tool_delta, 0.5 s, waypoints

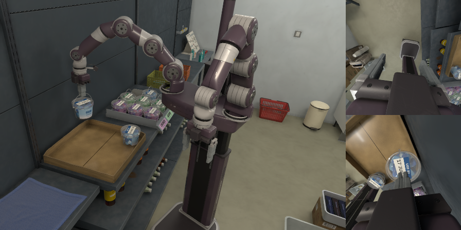R -442 612 1257, 0 100 0, -82 0 58, 3. L 139 564 744, 0 100 0, -79 0 61, 94. Base. Camera 905, 4 49 87, 100 -9 0

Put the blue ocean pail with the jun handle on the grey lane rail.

R498500498500500500497 L498500499500500500500 B360449501
